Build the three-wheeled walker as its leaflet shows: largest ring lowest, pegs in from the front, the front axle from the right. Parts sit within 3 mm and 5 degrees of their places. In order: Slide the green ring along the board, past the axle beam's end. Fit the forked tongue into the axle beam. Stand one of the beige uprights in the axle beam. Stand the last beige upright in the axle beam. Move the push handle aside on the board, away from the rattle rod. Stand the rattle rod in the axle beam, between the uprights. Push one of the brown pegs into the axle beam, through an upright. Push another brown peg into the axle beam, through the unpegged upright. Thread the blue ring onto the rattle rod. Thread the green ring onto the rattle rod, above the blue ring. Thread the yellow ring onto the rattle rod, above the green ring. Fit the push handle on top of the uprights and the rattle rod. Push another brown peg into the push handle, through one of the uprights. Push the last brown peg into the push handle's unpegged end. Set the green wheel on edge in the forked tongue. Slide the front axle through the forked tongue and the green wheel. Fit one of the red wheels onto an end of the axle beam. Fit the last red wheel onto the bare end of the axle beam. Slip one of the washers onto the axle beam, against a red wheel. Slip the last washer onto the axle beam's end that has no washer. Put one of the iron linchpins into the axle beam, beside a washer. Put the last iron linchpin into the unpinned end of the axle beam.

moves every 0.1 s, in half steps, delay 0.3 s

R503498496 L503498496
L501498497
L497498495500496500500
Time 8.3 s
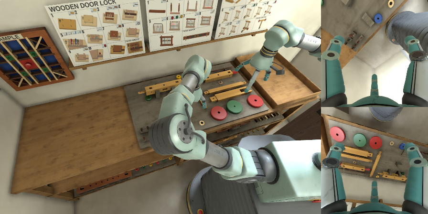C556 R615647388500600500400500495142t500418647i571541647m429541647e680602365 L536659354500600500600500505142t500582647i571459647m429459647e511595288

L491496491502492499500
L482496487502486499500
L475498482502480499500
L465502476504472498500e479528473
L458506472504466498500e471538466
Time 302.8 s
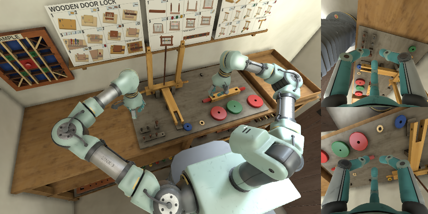C556 R574681394500600501410500543028t500478647i519511646m481511646e637637377 L465680354500600500409500542027t500522646i519489646m481489646e426625291

B500505518
hold
hold
hold
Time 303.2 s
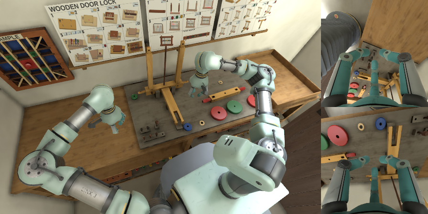C556 R551681391500600501405500531028t500478647i519511646m481511646e620637383 L449680337500600500405500530027t500522646i519489646m481489646e420625274

hold
hold
hold
hold
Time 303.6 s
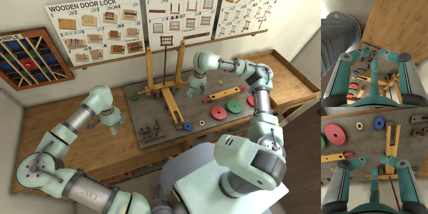C556 R552681392500600501405500530028t500478647i519511646m481511646e620637383 L450680338500600500404500529027t500522646i519489646m481489646e420625274

hold
R479510482499492503500t500502500i498499500m502499500
R453524462499484503500t500503499i497498499m503498499
R424542441499476503500t500509496i489493495m511494495
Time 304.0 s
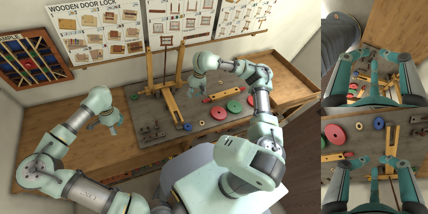C556 R551681392500600501405500530028t500478647i519511646m481511646e620637383 L449680338500600500404500529027t500522646i519489646m481489646e420625274

R407554427499472503500t500502499i497498499m502499499
R400562422499468503500t500506498i492496497m507496497e401558514
R396568419499466503500t500498502i502501502m498501502
R399570420501466502500t500503499i495497498m505497498
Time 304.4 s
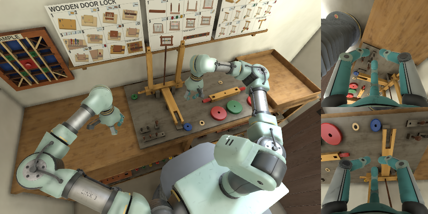C556 R544685386499600500402499522014t500484644i512507644m487507644e612641385 L450680338500600500404500529027t500522646i519489646m481489646e420625274

R400572422501464502500t500496502i506503503m495503503
R402574421501464502500t500496502e386576486
R403578423500464500500
R403578423500464500500i503502501
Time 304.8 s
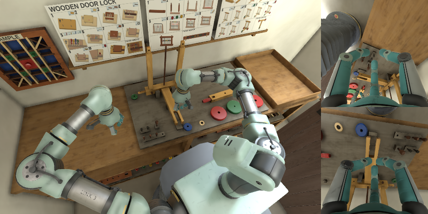C556 R527697374498600500400498504010t500485645i510506644m489506644e595650386 L449680338500600500404500529027t500522646i519489646m481489646e420625274

R404578426502464499500
R414570432502468499500
R432558443501472497500e418560460
R457536462
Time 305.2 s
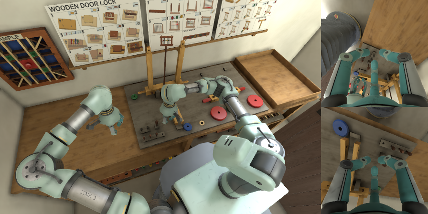C556 R511709362499600499401499484021t500481647i516509647m484509646e576662382 L449680338500600500404500529027t500522646i519489646m481489646e420625274

hold
R494504494
hold
hold
